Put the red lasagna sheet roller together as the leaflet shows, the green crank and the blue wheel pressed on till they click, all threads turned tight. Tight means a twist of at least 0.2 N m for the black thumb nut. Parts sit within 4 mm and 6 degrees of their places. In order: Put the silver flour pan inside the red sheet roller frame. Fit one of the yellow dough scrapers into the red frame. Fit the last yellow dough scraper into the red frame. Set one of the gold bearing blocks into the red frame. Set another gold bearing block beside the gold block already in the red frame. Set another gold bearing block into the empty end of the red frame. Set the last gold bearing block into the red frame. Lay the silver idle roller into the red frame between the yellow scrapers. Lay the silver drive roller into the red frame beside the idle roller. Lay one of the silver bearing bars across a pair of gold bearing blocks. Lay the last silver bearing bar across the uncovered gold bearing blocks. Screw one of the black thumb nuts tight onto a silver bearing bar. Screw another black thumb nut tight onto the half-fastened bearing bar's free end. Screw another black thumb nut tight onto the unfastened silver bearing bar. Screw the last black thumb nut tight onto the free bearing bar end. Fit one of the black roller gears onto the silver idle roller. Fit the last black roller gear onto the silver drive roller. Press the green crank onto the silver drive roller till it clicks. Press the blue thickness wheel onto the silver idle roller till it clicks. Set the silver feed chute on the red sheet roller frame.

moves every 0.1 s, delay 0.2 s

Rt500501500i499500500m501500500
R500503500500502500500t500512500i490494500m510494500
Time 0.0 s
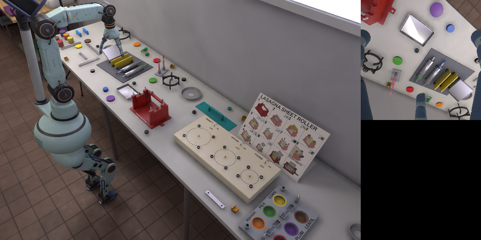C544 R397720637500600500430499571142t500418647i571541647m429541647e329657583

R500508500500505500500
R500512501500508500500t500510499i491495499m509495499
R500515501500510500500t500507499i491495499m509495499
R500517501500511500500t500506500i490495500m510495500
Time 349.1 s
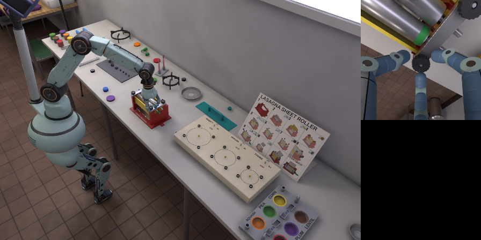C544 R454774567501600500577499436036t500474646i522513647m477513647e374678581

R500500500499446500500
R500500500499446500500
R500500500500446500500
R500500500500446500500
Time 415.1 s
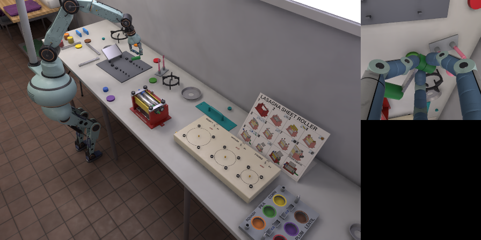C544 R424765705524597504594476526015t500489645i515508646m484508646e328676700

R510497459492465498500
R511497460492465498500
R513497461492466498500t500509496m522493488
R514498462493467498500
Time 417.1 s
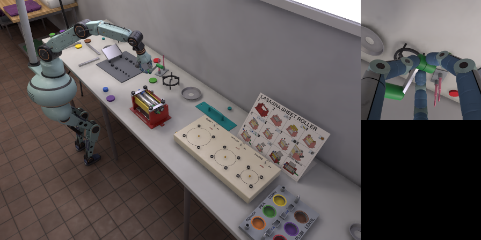C544 R447761643525596510440508580015t500489645i515508646m484509646e350701667

B466476500
B460471499
B456468499
B456468500
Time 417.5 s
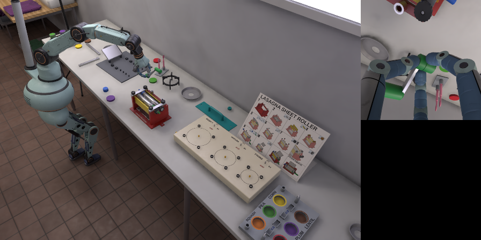C544 R444761629525596509440508580015t500489645i515508646m484509646e347701655

B457469500
Rm523493487 B461472500
B467477500
B476483500
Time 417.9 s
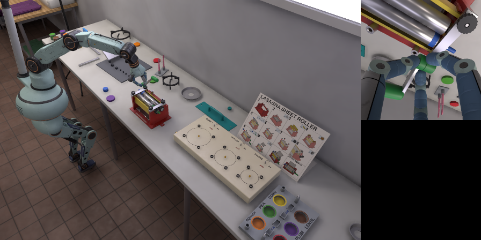C544 R440761605525596510440507580015t500489645i515508646m484509646e343701632

B487490499
hold
B501497500
B500493501
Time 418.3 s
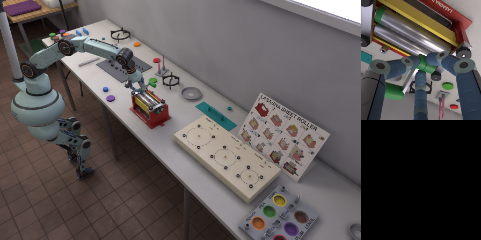C544 R438761593525596510440507580015t500489645i515508646m484509646e341701618

B499487500
Rt500507497i478492488 B498483500
B497479500
B497475500
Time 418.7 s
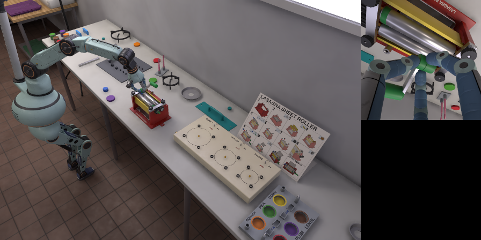C544 R441761591525596509440508580015t500489645i515508646m484509646e343701616

B497471500
B497469500
B497467500
B497465500
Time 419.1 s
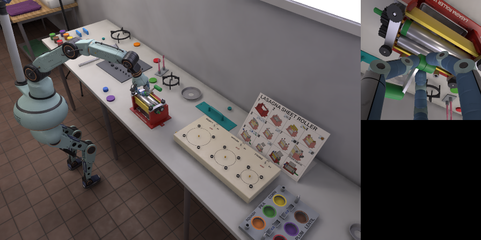C544 R448761582525596510440508580015t500489645i515508646m484509646e350701608

B497463500
B496463500
B496463499
B496463499
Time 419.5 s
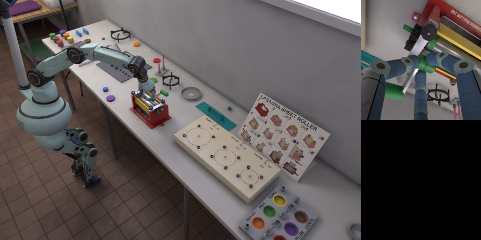C544 R458761570525596510440508580015t500489645i515508646m484509646e359701596

B497464500
B497466500
B497469500
B497472500
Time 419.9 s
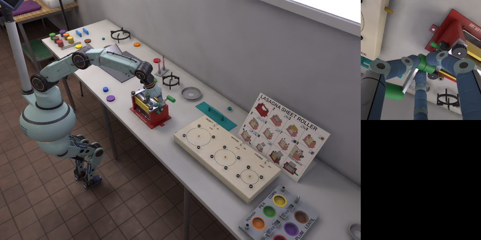C544 R468761557525596510441507580015t500489645i515508646m484509646e369701583

B498474500
B498478500
Rt500506497i478493487m524493486 B499482500
B499487500
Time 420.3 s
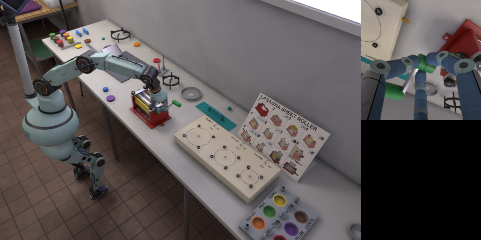C544 R475761547525596510441507580015t500489645i515508646m484509646e377701573

B499491500
Rm523493487 B499495500
hold
Ri477493487
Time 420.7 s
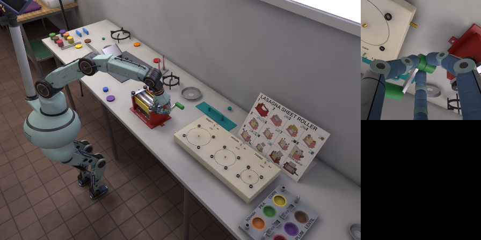C544 R479761543525596510441507580015t500489645i515508646m484509646e381701568

hold
hold
hold
R496514506
